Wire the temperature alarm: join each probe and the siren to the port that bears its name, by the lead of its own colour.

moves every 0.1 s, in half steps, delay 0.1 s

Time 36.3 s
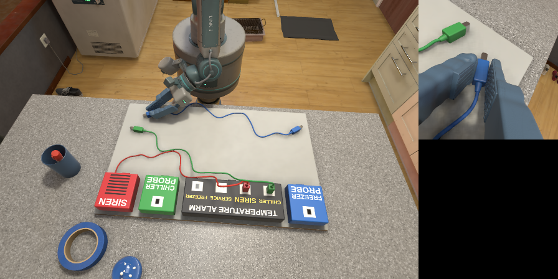C558 R448657381420552470465500594015e500534432

hold
R503484500498502496500
R507468498496506492500
R514460496490516484500
R518466494483524476500
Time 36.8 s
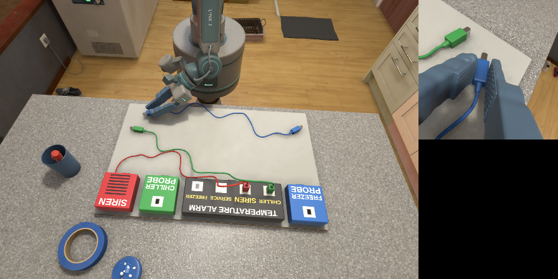C558 R449653381421555472468503595015e500532436

R522470485478530470500
R527474475478534467500
R532476466477534464500
R535478462477534464500
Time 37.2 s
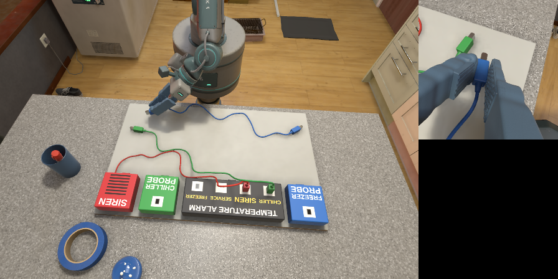C558 R454647377429567480493522597015e500527444

R539482457476534466500
R543484452478534467500
R545488449478532467500
R546488445476532466500
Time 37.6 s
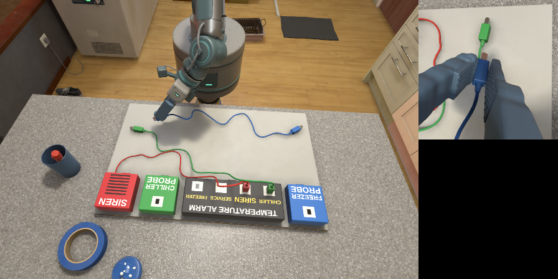C558 R463644367443580484524536590015e499526445

R547490440474534465500
R548492439477534464500
R550492437476534466500
R548492436476534466500
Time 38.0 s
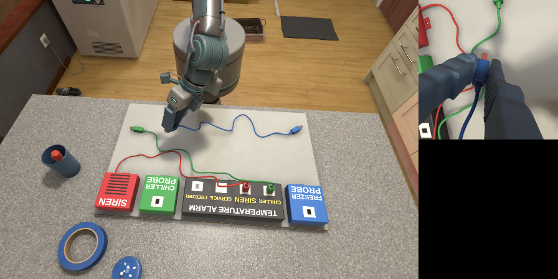C558 R473642354460590482555540574015e499528442

R548494436476532466500
R545494436476532466500
R544494438476534466500
R541494438474534465500
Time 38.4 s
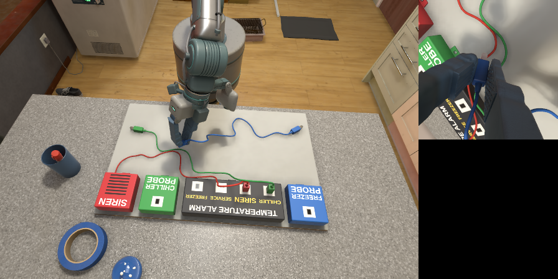C558 R483641340476594474579534550015e499531437

R537496440474534465500
R533496442476532466500
R529496444476532466500
R525496446476534466500
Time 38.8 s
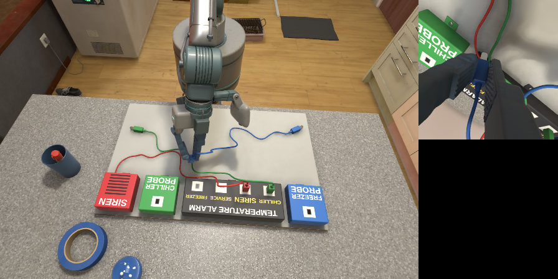C558 R490641328490593464594520527015e498533433

R519496454476532469500
R514498460480528474500
R506500464485518480500
R503500464491510488500
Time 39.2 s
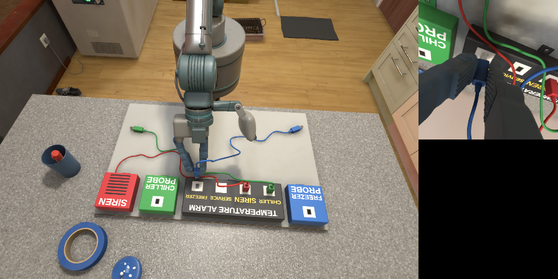C558 R495641316501586449600499501015e497536431

R500498477
R501498496498502499500
hold
hold
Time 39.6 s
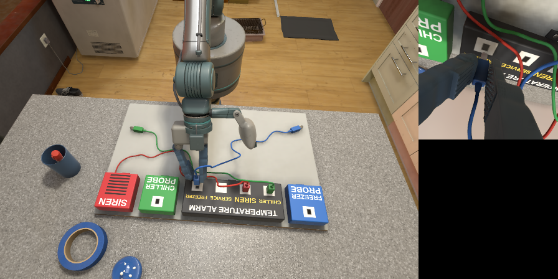C558 R495641312503585447600495497015e496538428

hold
hold
R502504501
R502512501500502500500
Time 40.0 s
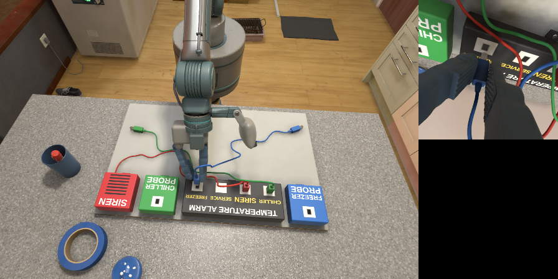C558 R495641312503585447600495498015e496538428

R500518500
R500520500
R499518502497500500500
R499518504
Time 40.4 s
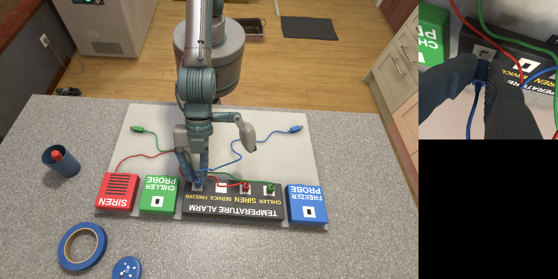C558 R495645311502585447600495497015e497539426

R500520503500500500500
R500520503
R500520503
R500524503
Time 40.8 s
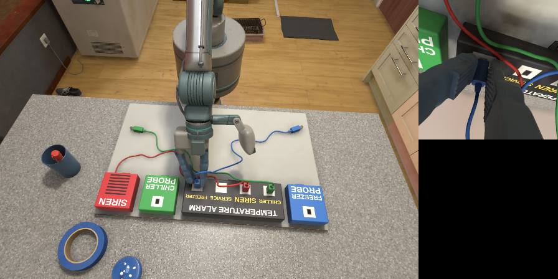C558 R495648312502584446600496496015e497540425

R500524503
R500530503
R500530503
hold
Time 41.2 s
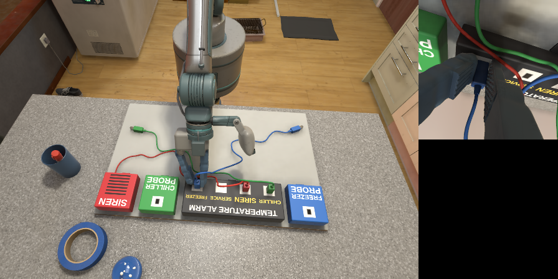C558 R495649312501584445600496497015e497541424

hold
R500500503503500500512
hold
hold
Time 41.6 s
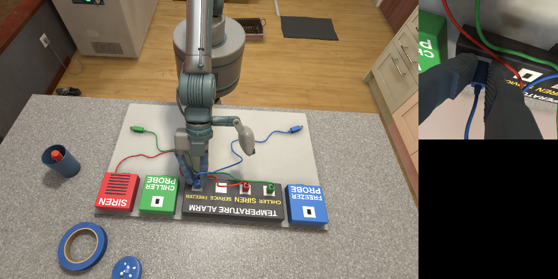C558 R495649312502584446600496497015e497541424

R502498504
R503496510
R505490517
R506480531
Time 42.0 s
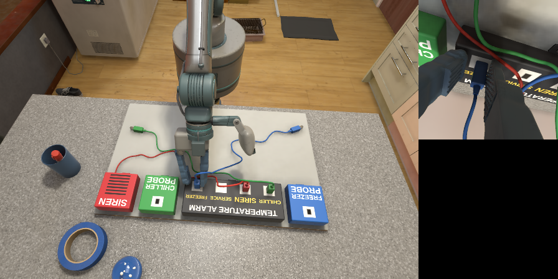C558 R495649312502584446600496497027e497540425

R506470541502498501500
R501472544509492507500
R496480540519484515500
R489486540527478521500
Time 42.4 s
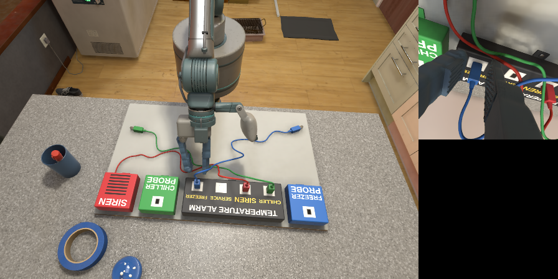C558 R496644320501586450600500501027e497535431

R479488542531474525500
R471488546535472527500
R464490548535472527500
R460494550535472527500
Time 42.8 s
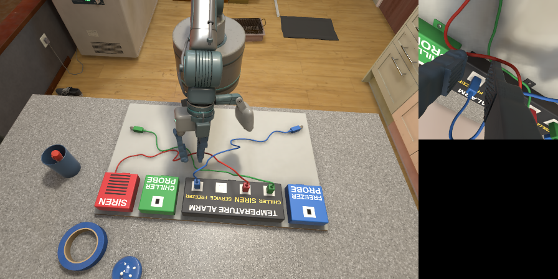C558 R492642329492595469597515521027e498535432

R453496552535472527500
R451498553533472529500
R447498555533472529500
R443498552535472530500
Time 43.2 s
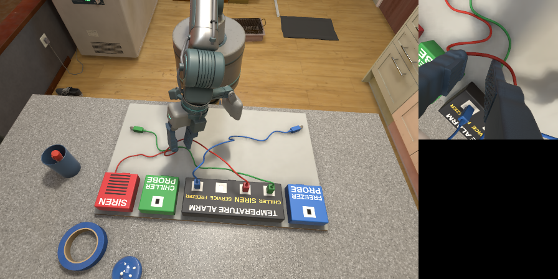C558 R483641338479597487587524542027e498535431

R441500553536472529500
R441502553535472527500
R441502553533472529500
R440502550533470529500
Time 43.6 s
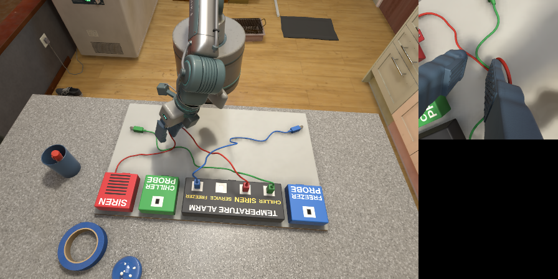C558 R470642350459591506568527568027e498537429

R443504547533470529500
R444506542533472529500
R447508537533472529500
R450510534535472527500
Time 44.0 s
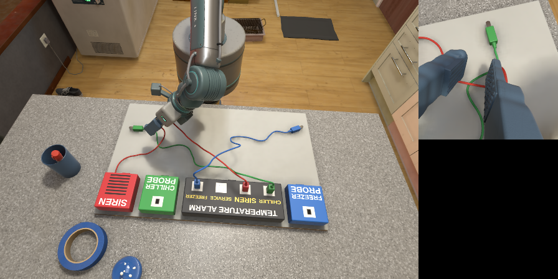C558 R458643359439578515547520586027e498538427

R455512531533472529500
R461514523530474526500
R468516518527476524500
R474516513519482518500
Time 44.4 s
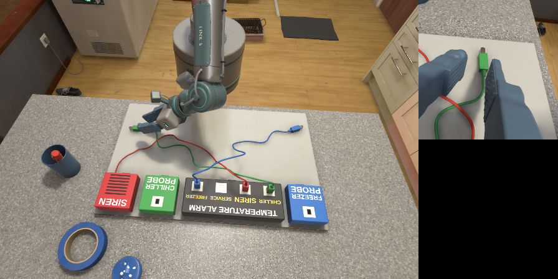C558 R449646364422561518526505596027e499542423

R480516509514488511500
R488510506
hold
R499498504499500502500
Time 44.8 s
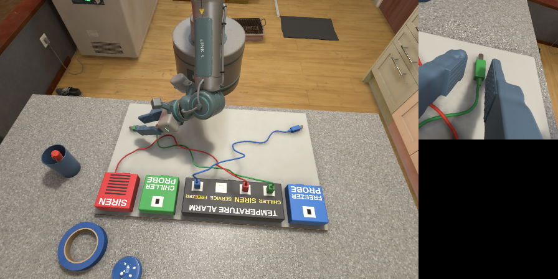C558 R445649365417553517518498598027e499546419

hold
R500498503500500500500
hold
R499498502
R496502505500492500500
